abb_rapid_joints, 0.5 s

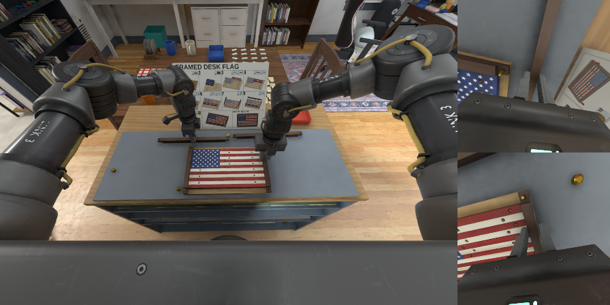R joints 97 17 -125 102 -56 0 -7, 491 -153 53, 0 1 -100, 2 -100 -1, 24. L joints 87 13 -111 66 -69 5 57, 606 165 40, 0 0 -100, 100 3 0, 17. Torso joints 794. Base. Head 0 56. Camera 121 0 637, 56 0 -83, 0 -100 0
T_ROB_R: MoveAbsJ [96.9,16.7,-124.6,102.4,-56.4,-0.1,-7.4], vmax, fine, tool0;
T_ROB_R: g_MoveTo 23.8;
T_ROB_L: MoveAbsJ [86.6,12.9,-110.7,66.5,-68.9,5.2,56.7], vmax, fine, tool0;
T_ROB_L: g_MoveTo 17.0;
Set_torso [793.9];
Set_base [0.0,0.0,0.0];
Set_head [0.0,56.1];

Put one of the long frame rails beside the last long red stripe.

T_ROB_R: MoveAbsJ [98.9,17.5,-123.0,101.7,-58.4,2.5,-1.9], vmax, fine, tool0;
T_ROB_L: MoveAbsJ [91.6,14.4,-110.2,76.5,-71.1,5.8,64.4], vmax, fine, tool0;
T_ROB_L: g_MoveTo 0.0;
Set_torso [791.4];
